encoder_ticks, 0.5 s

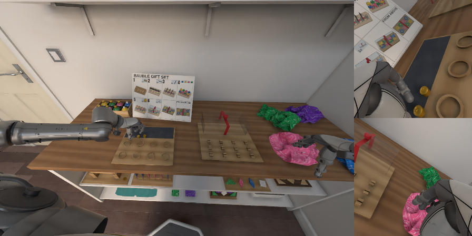R joints 52 108 -59 125 -106 45 -134, 477 -400 959, 0 0 -100, 100 0 0, 104, tips 9 -10 133, 25 112 135, 6 113 135, -11 113 131. L joints 28 89 -56 130 46 -35 40, 515 357 829, 0 0 -100, -88 48 0, 15, tips 16 -29 122, 18 -73 123, 7 -47 80, -11 -44 71. Torso joints 666. Base. Head 14 42. Camera 134 20 1372, 72 18 -67, 24 -97 0
2636,3274,1380,3466,846,2562,519,104,9,-10,133,25,112,135,6,113,135,-11,113,131,2365,3059,1409,3524,2570,1653,2501,15,16,-29,122,18,-73,123,7,-47,80,-11,-44,71,666,0,0,2048,2207,2526

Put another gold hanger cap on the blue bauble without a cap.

2636,3274,1380,3466,846,2562,519,104,9,-10,133,25,112,135,7,113,135,-11,113,131,2347,3035,1407,3509,2538,1654,2508,2,18,-39,122,19,-65,124,7,-47,79,-11,-44,71,666,0,0,2048,2207,2526
